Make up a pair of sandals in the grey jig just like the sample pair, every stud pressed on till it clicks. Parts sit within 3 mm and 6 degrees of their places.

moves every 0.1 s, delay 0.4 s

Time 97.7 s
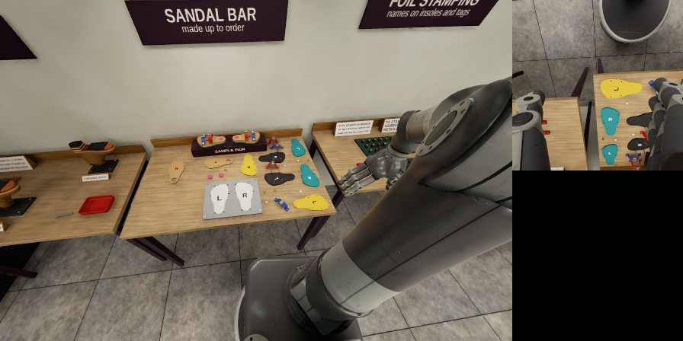C550 R607639341500600500400500499152t500408676i530590678m500590678r470590678e553527271

hold
B505500504
B517500512
B533501523
R499501504 B545501533
B551502536
B550502536
B543501530
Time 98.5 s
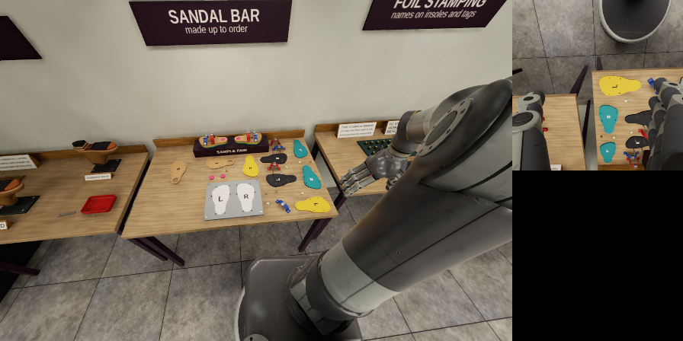C549 R607639342500600501400500499152t500408676i530590678m500590678r470590678e553527271

B531501520
B515500510
R501499497
hold
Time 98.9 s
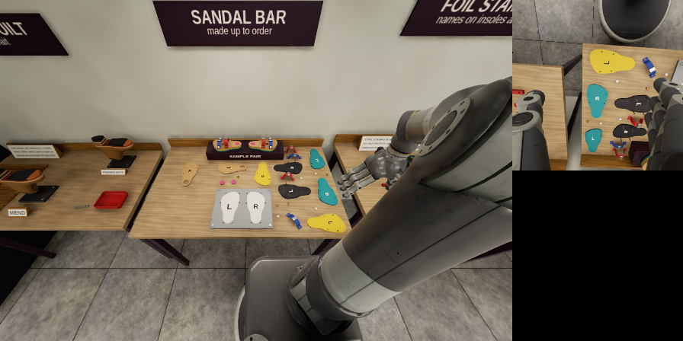C550 R607639341500600500400500499152t500408676i530590678m500590678r470590678e553527268

hold
hold
hold
hold
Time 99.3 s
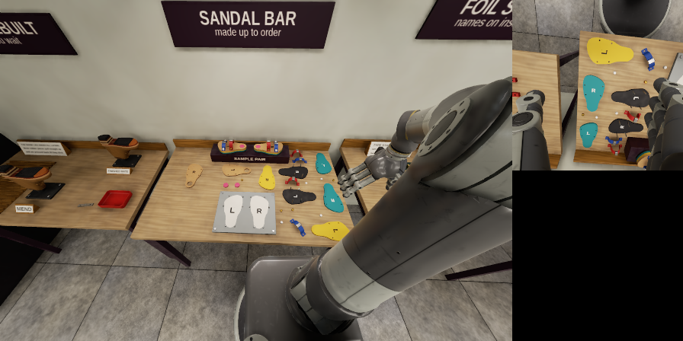C549 R607639342500600500400500499152t500408676i530590678m500590678r470590678e553527272

hold
hold
R497500505500504500500
R494500512500509500500
